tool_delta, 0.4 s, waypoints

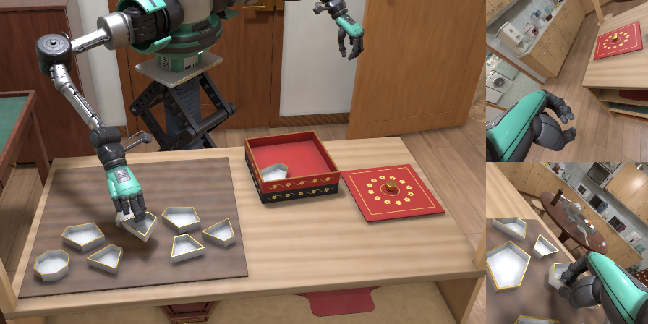R -276 888 987, 9 98 -17, 48 -19 -86, 0, tips 16 40 124, 24 53 125, 8 52 125, -10 41 58, -21 40 53. L 370 745 1677, 1 100 0, -78 0 62, 13, tips 15 -33 124, 24 -60 125, 7 -61 125, -10 -40 66, -22 -39 60. Base. Camera 965, 0 59 81, 100 0 0

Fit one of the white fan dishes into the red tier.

R568496451500498511500t502518493i498490496m498490495r500501498l500501499 L500500500500500500499t500500500i500500500m500500500r500500500l501500500 B500500500
